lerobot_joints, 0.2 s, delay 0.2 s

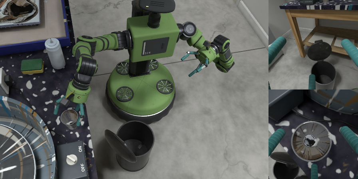R joints 138 42 -114 48 -98 96 1, 564 -510 933, 39 -43 -81, -19 -90 39, 102. L joints 58 40 -10 131 -89 71 34, 415 68 900, 43 -88 -18, -81 -47 36, 102. Torso joints 339. Camera 1041 -416 1825, -51 18 -84, 24 97 6
{"right_j1.pos": 138.3, "right_j2.pos": 42.4, "right_j3.pos": -114.0, "right_j4.pos": 48.0, "right_j5.pos": -98.2, "right_j6.pos": 95.8, "right_j7.pos": 0.8, "right_grip.pos": 100, "left_j1.pos": 58.4, "left_j2.pos": 40.3, "left_j3.pos": -9.7, "left_j4.pos": 131.4, "left_j5.pos": -89.4, "left_j6.pos": 71.4, "left_j7.pos": 33.8, "left_grip.pos": 100, "t1.pos": 338.7}

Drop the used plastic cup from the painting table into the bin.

{"right_j1.pos": 137.2, "right_j2.pos": 43.4, "right_j3.pos": -114.1, "right_j4.pos": 49.0, "right_j5.pos": -97.9, "right_j6.pos": 95.1, "right_j7.pos": 1.8, "right_grip.pos": 100, "left_j1.pos": 58.4, "left_j2.pos": 40.3, "left_j3.pos": -9.7, "left_j4.pos": 131.4, "left_j5.pos": -89.4, "left_j6.pos": 71.4, "left_j7.pos": 33.9, "left_grip.pos": 100, "t1.pos": 338.7}
